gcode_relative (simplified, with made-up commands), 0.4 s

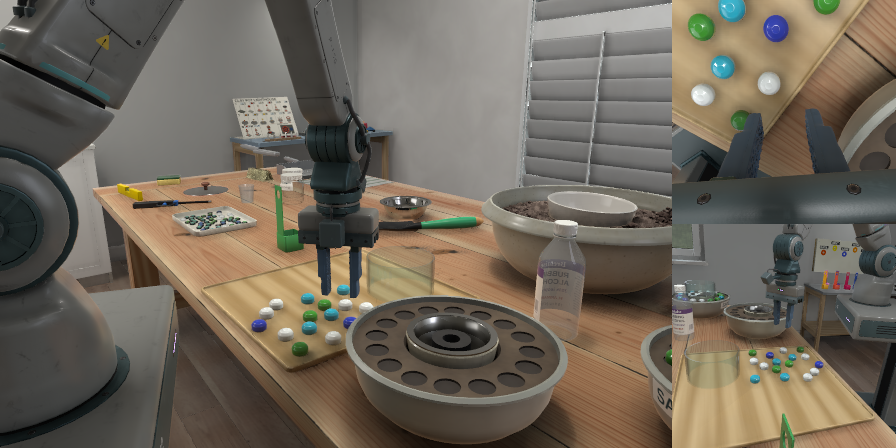R 407 232 104, 0 0 -100, 86 -50 0, 33. Camera 235 -447 398, 23 94 -27, 97 -25 -2

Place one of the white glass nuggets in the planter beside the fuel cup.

G91 G1 X-6.9 Y12.6 Z-54.9 A-0.3 B0.1 C14.3 S33.4
